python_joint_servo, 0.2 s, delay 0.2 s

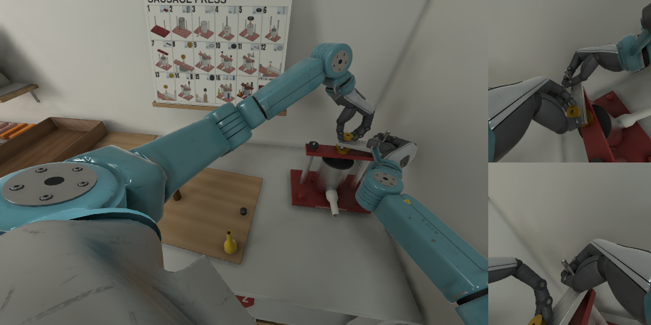R joints 70 -10 -78 51 -28 -50 170, 695 135 237, 69 71 -16, 72 -68 13, 0, tips 14 40 123, 19 47 124, 4 46 123. L joints 76 26 -39 65 63 -81 -15, 643 205 233, 0 0 -100, -78 62 0, 22, tips 16 -29 124, 24 -66 125, 6 -65 125. Torso joints 351. Base. Head 47 42. Camera 110 62 553, 50 54 -67, 74 -68 0
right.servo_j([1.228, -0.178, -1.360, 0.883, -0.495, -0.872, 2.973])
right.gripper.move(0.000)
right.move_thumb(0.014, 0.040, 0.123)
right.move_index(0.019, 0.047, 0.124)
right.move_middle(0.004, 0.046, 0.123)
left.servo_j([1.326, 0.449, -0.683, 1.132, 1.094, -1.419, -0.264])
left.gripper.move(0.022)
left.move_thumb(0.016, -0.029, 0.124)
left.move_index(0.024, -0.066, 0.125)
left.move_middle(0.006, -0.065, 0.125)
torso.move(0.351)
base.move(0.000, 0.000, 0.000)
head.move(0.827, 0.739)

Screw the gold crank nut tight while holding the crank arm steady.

right.servo_j([1.227, -0.178, -1.361, 0.883, -0.497, -0.873, 2.974])
right.move_thumb(0.019, 0.056, 0.116)
right.move_index(0.019, 0.037, 0.120)
right.move_middle(0.004, 0.044, 0.122)
left.servo_j([1.304, 0.463, -0.709, 1.244, 0.950, -1.425, 0.039])
left.gripper.move(0.027)
left.move_thumb(0.016, -0.027, 0.125)
left.move_index(0.023, -0.070, 0.125)
left.move_middle(0.006, -0.069, 0.125)
